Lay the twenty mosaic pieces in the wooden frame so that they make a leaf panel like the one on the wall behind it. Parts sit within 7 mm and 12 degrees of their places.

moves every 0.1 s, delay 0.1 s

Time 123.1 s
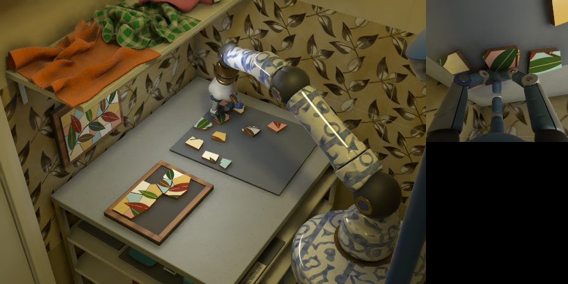C540 R502795635486597521401487493014t500485647i513508646m487507646e545712552

hold
R498499501
R497496502
R498493501
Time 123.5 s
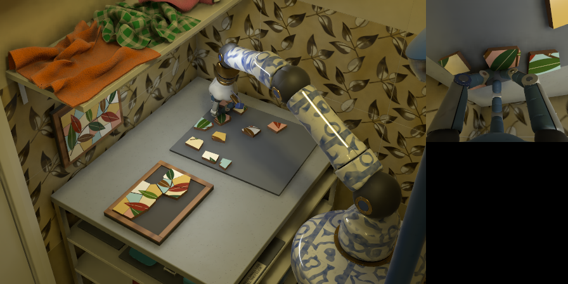C540 R502795635486597521401487493014t500485647i513508646m487507646e545713552

R499490500t500497500i503501500m497502500
R499492499500497499500t500491500i508504500m493505500
R500495498499494497500t500486500i512507500m488507500
R501497495498488495500t500486500i513507501m488507501
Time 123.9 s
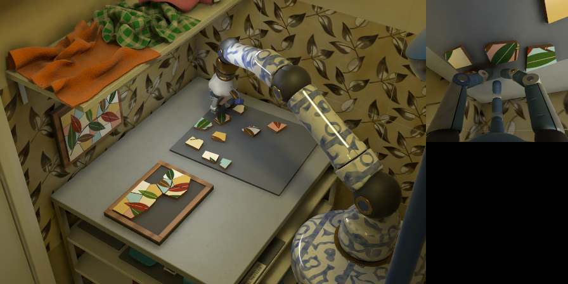C540 R502791635487597520401489489028t500477647i519511646m481511646e546712552

R502498493497482493500
R503499492496477492500i505503500
R503499491495475491500
R503500491494474492500
